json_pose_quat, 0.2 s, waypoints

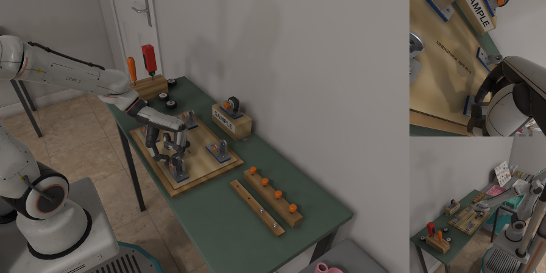R 426 10 37, -15 -43 -89, 96 -28 -2, 0, tips 24 50 155, 27 77 157, 9 64 89, -14 60 80, -31 59 72. Base. Camera 185 -621 665, 39 68 -62, 85 -52 -3
{"arm": {"position": [0.426, 0.010, 0.037], "rotation": [0.133, 0.777, 0.584, -0.194], "gripper": 0.000, "thumb": [0.024, 0.050, 0.155], "index": [0.027, 0.077, 0.157], "middle": [0.009, 0.064, 0.089], "ring": [-0.014, 0.060, 0.080], "little": [-0.031, 0.059, 0.072]}, "base": [0.000, 0.000, 0.000]}

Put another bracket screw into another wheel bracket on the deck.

{"arm": {"position": [0.425, 0.010, 0.041], "gripper": 0.009, "thumb": [0.024, 0.043, 0.155], "index": [0.025, 0.087, 0.157], "middle": [0.009, 0.063, 0.096], "ring": [-0.014, 0.059, 0.084], "little": [-0.030, 0.056, 0.078]}}
